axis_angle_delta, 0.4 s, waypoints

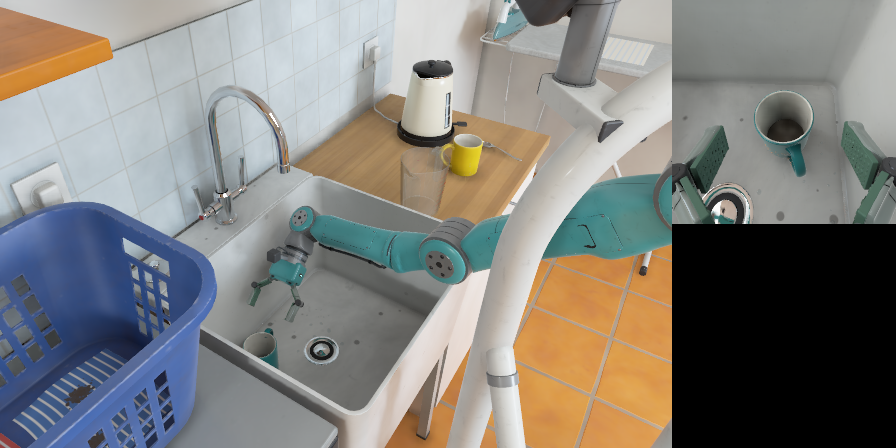R 704 577 157, -63 53 -57, 64 76 -1, 96. Camera -142 590 1086, 77 -16 -62, -20 -98 0

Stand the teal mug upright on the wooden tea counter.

position: -4.3 3.4 -8.7; rotation: -0.62 -0.79 0.01 25.7
